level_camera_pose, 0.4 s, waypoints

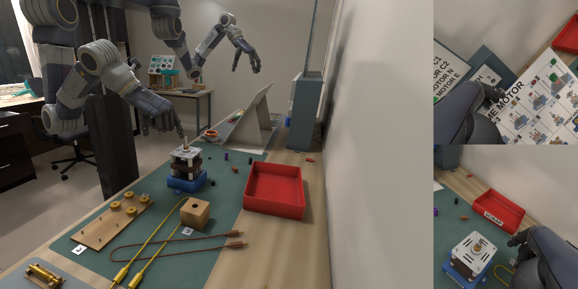R -147 209 576, 6 98 18, 98 -2 -19, 63, tips 15 -7 124, 15 100 125, 6 43 74, -10 40 66, -21 39 59. L 131 69 1077, 0 100 0, -81 0 58, 96, tips 15 12 123, 21 -106 124, 4 -106 125, -13 -107 122, -28 -104 102. Base. Camera 1202, 1 39 92, 100 -2 0
R463552394506598518598498481063t500500500i500500500m500500500r500500500l500500500 L533517519500600500419500558096t500500500i500500500m500500500r500500500l500500500 B500500500

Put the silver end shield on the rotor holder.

R476556404510597523593499462063t500501500l500500499
